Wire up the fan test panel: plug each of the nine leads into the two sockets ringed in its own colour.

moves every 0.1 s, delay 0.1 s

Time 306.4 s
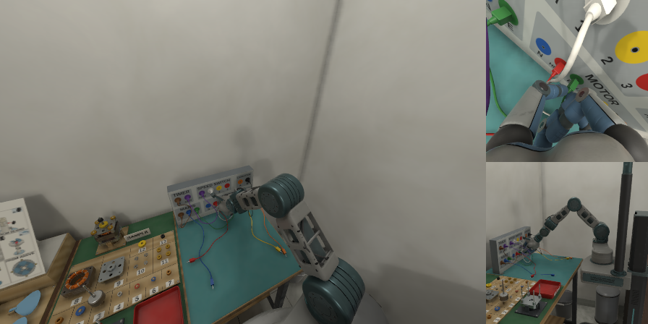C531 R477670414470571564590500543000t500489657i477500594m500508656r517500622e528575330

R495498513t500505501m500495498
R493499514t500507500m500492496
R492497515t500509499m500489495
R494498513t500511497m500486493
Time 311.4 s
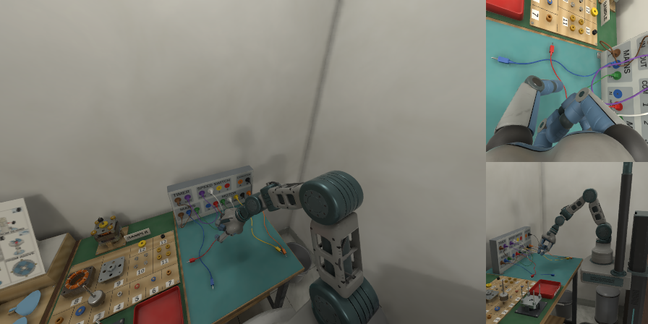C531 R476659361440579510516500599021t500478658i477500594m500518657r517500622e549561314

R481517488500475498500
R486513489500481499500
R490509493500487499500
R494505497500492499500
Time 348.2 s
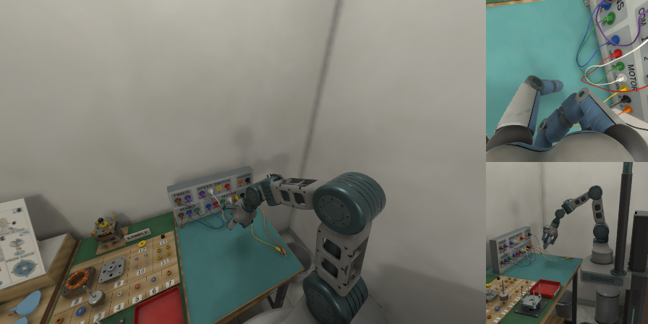C531 R495653370464590524555500583021t500478658i477500594m500517658r517500622e553556304

R512505503500469500500
R511506503500469500500
R512506502500469500500
R512506502500470500500
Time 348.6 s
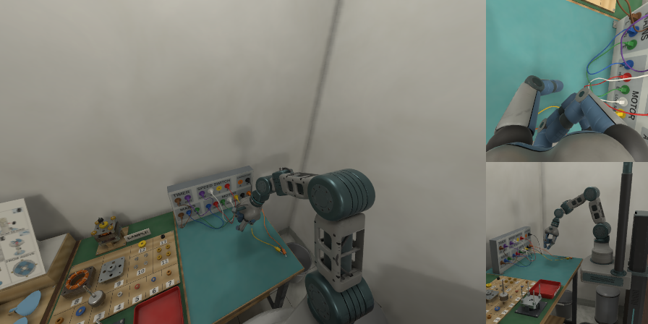C531 R500655371458591506514500599021t500478658i477500594m500517658r517500622e554559313

R511506502500470500500
R510506502500469500500e501516527
R510506503500469500500
R511506502500470500500
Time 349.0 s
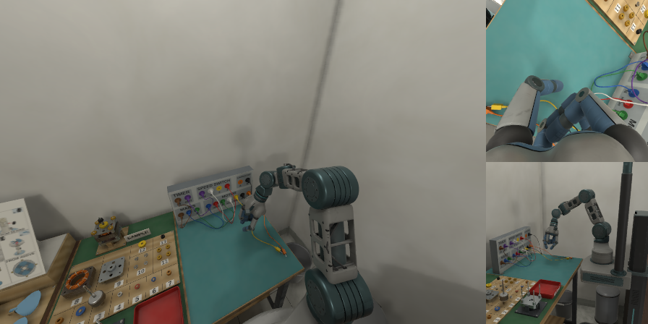C531 R505657371460591487470500595021t500478658i477500594m500517658r517500622e555564324

R510506502500470500500
R510506502500469500500
R510505502500469500500
R509505502500470500500
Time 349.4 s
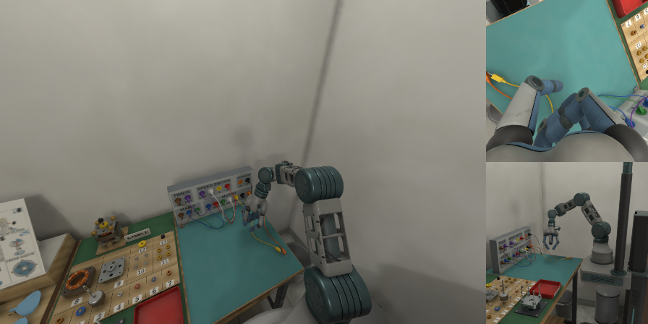C531 R510660371469591471432500573021t500478658i477500594m500517658r517500622e553570334

R509506501499470500500
R510506501499470500500
R510506501499470500500
R509506500498469500500
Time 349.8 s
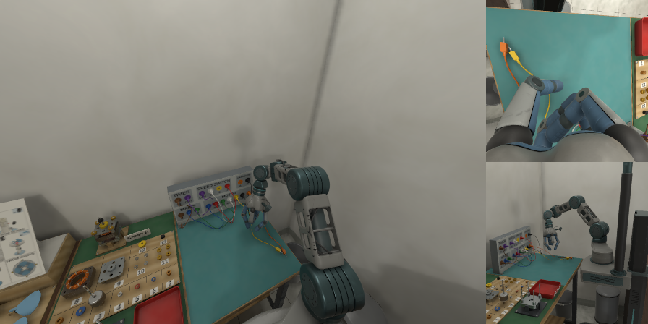C531 R514662372483590460407499537021t500478658i477500594m500517658r517500622e550575342

R508505500497469500500
R508506501496470499500
R509506501496470499500
R509506500496470499500
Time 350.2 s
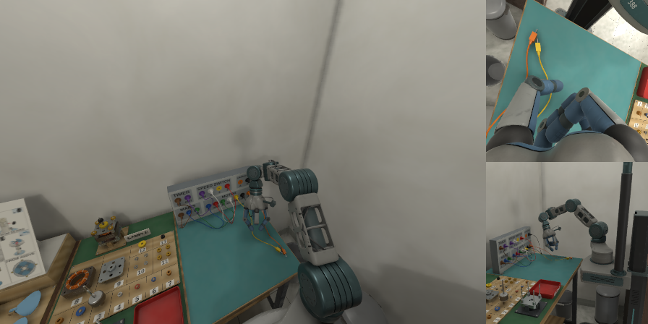C531 R519664372503588453400500494021t500478658i477500594m500517658r517500622e545581348

R509505500496470498500
R509505499496470498500
R508506499496470498500
R508506499497473497500
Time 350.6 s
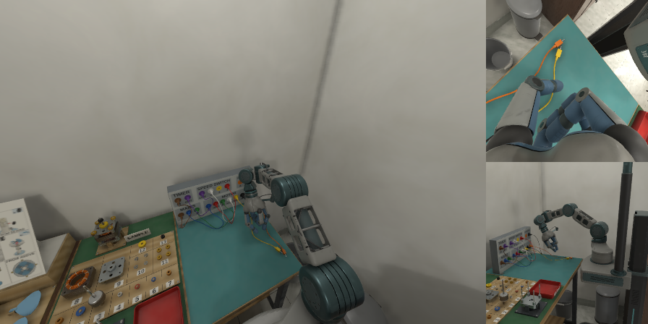C531 R523666372525585454412500452021t500478658i477500594m500517658r517500622e541590350

R507505500498477497500
R505503500498484498500
R503502499498489498500
hold
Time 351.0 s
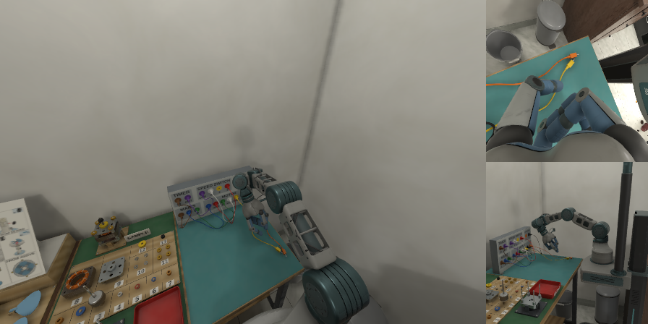C531 R527668372541583462433500426021t500478658i477500594m500517658r517500622e537596350

R500500500
hold
hold
hold
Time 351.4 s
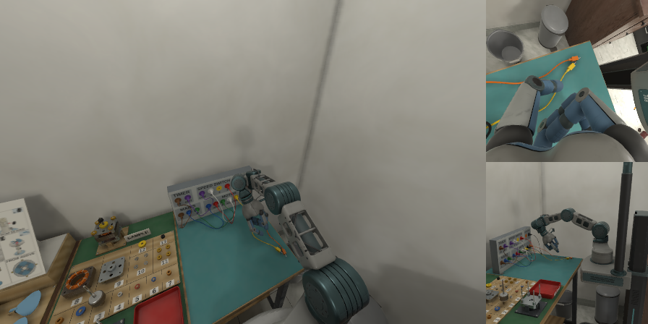C531 R527669372544582463436500423021t500478658i477500594m500517658r517500622e536597350

R504503496499501499500
R510507492498501498500
R518513486496503495500
R523518482494504493500
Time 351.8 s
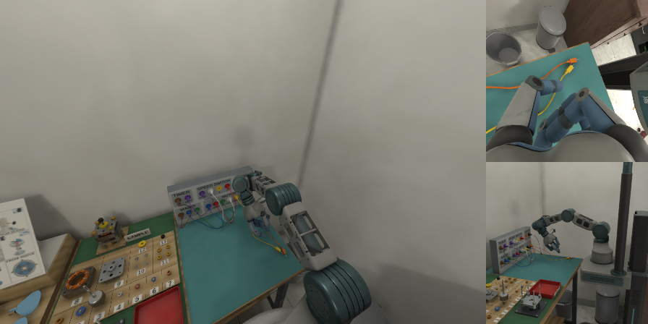C531 R530670370546580461435500424021t500478658i477500594m500517658r517500622e537598350

R525523480494505493500e512520495
R525525481495504494500e513523493
R519524485496503496500e511524494
R511522491e506520499
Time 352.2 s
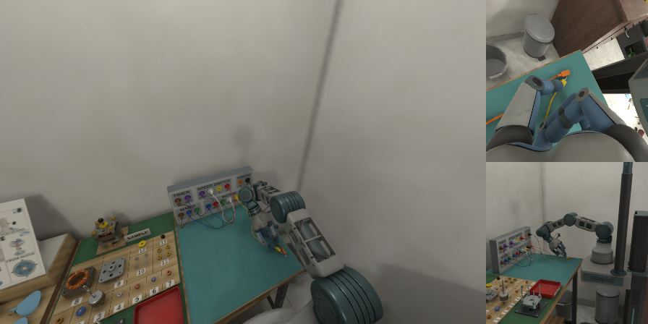C531 R540679362550572452431500428021t500478658i477500594m500517658r517500622e541606348

R505517496
R502511498
R500504500500500500500
hold
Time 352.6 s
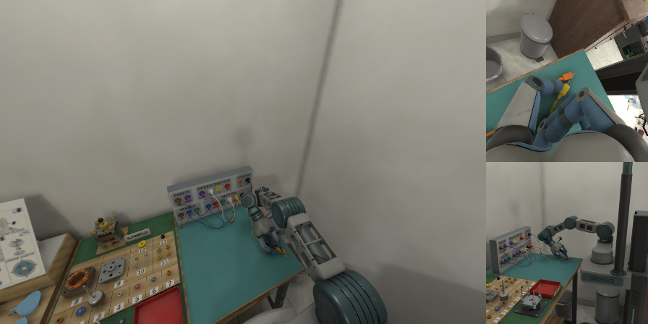C531 R542686360550571451430500429021t500478658i477500594m500517658r517500622e543612348

hold
R500500500
hold
Rt500507500m500490498
hold
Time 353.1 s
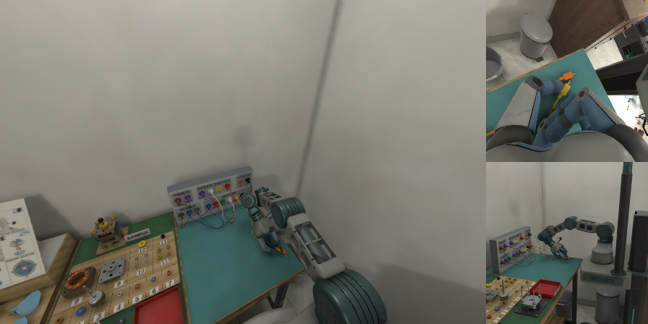C531 R542686360550571450430500429020t500478658i477500594m500517658r517500622e543613348

hold
Rm500495499
Rt500504498m500493497
Rt500505497m500490496
Rt500506496m500488494
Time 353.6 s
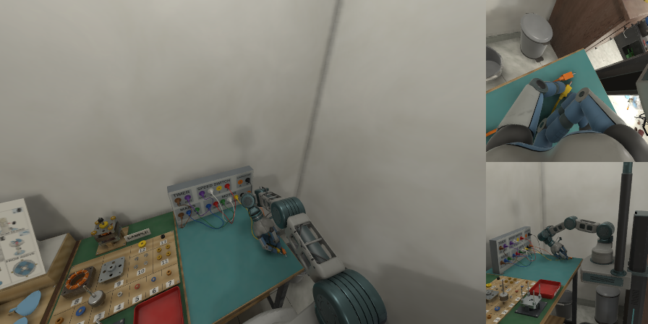C531 R542686360550571451430500429009t500483658i477500594m500510658r517500622e543613348

Rt500507496m500486493
Rt500509496m500486492
Rt500510496m500487492
hold
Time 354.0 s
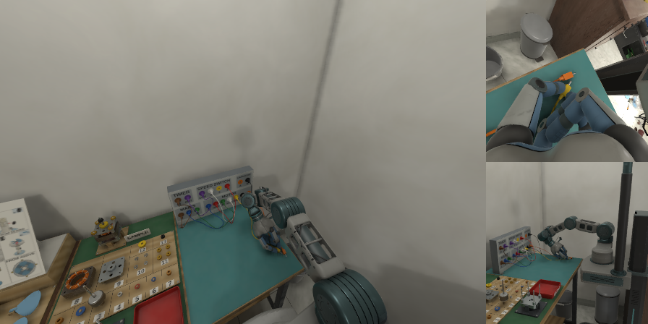C531 R542686360550571451430500429007t500483658i477500594m500508657r517500622e543613348

hold
R500496500
R500492500
R499486501500502500500
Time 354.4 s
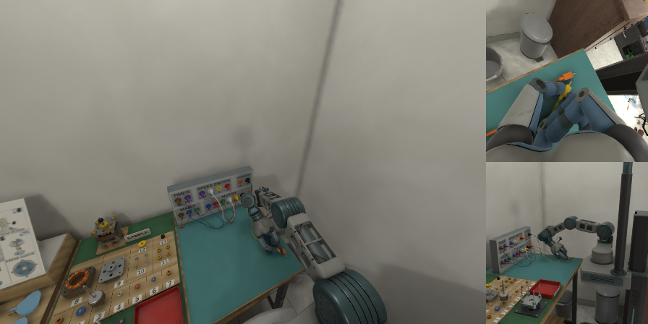C531 R542685360550571450430500429007t500483658i477500594m500509657r517500622e543612348

R498482502501505500500
R495480505502510501500
R492480508502515502500
R489482512503521503500
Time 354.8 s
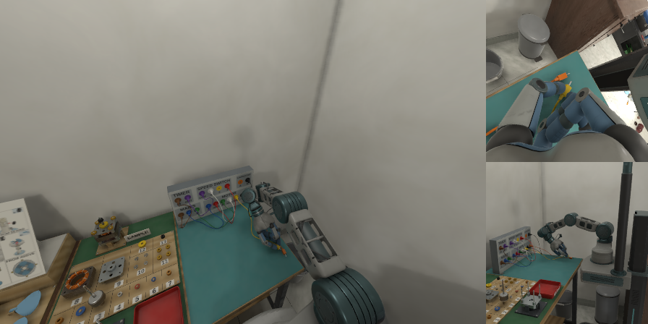C531 R541679361546572448425501434007t500483658i477500594m500509657r517500622e544605348

R487485513505526503500
R487486513506528503500
R486487514506529502500
R485487513505529502500
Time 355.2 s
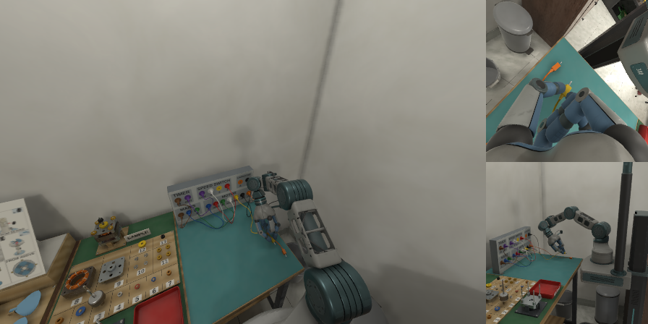C531 R535672365524577441407500463007t500483658i477500594m500509657r517500622e547593352

R485487512505529501500
R486487510504529500500
R486488509503530500500
R486488508502530500500
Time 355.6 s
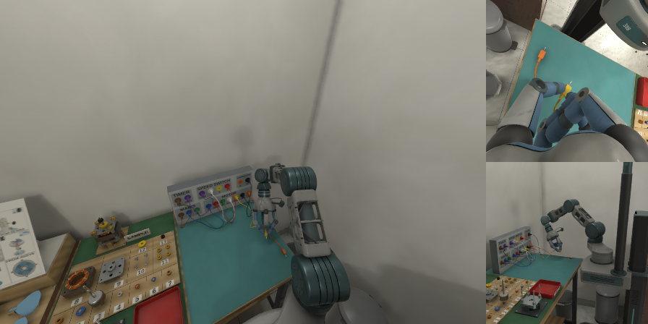C531 R528667370498581442400500504007t500483658i477500594m500509657r517500622e548580353

R486488507502530500500
R486487506501529500500
R486488506501530500500
R486488507500530500500
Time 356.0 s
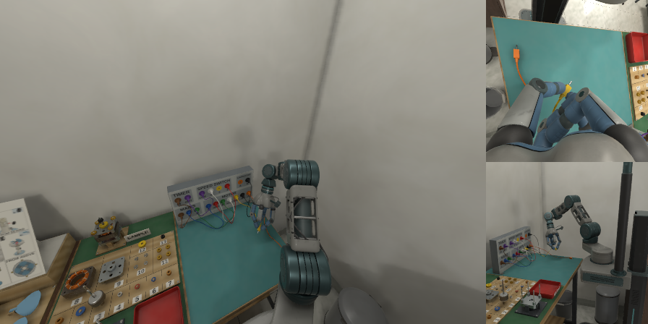C531 R522662374474583450411500546007t500483658i477500594m500509657r517500622e548573351

R486487506500530500500
R485486506499529501500
R485486505499529502500
R486486504499530503500
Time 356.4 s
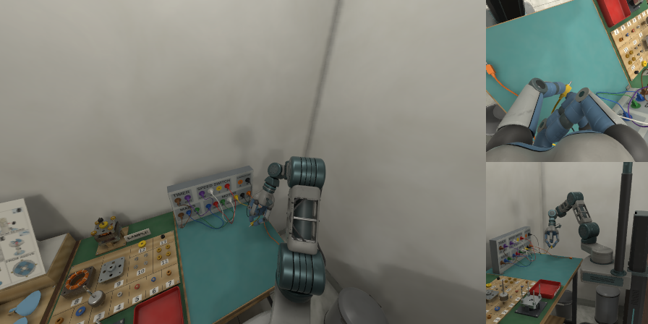C531 R515657377456583466438500579007t500483658i477500594m500509657r517500622e549567344

R486485504499530503500
R485485504499529503500
R485486505499529503500
R484487505500529503500
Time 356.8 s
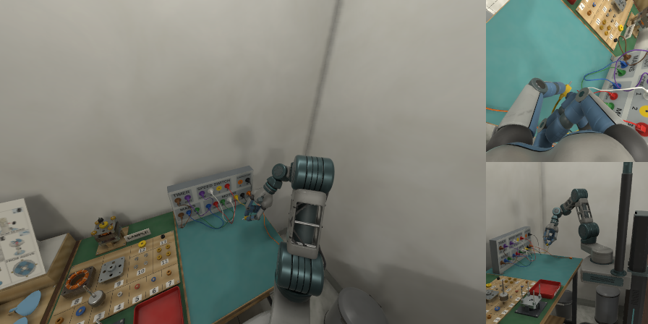C531 R508650379443581486477500597007t500483658i477500594m500509657r517500622e548561334

R484487506500530504500
R483488507500530504500
R482490509501529504500e486493465
R482491510502529504500e483495464
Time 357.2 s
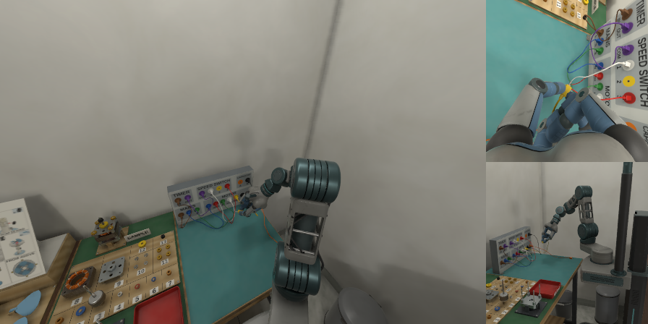C531 R501645383438578512520500598007t500483658i477500594m500509657r517500622e543556320

R482491509502529504500
R480491510502529503500
R479492512503529503500
R479493515503527502500
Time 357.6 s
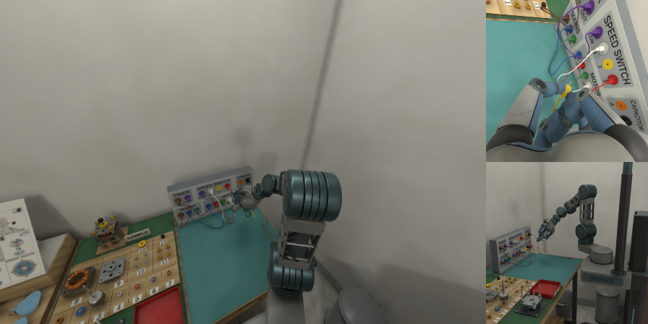C531 R494641388445574539558500582007t500483658i477500594m500509657r517500622e534555305

R478495519502525501500
R477497524501522501500
R477500528501519500500
R479503529500515499500
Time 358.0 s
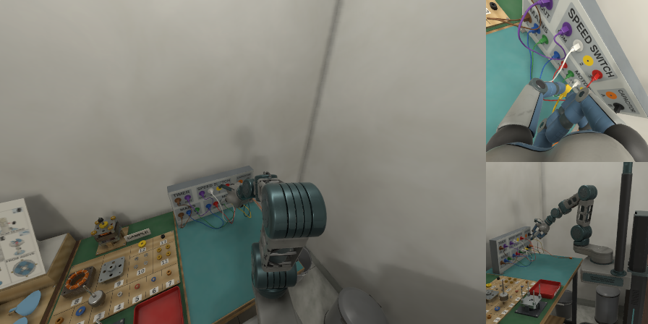C531 R485639396460571558583501556007t500483658i477500594m500509657r517500622e523556299

R480505528500511499500
R484506525
R489507520500503500500
R493506514
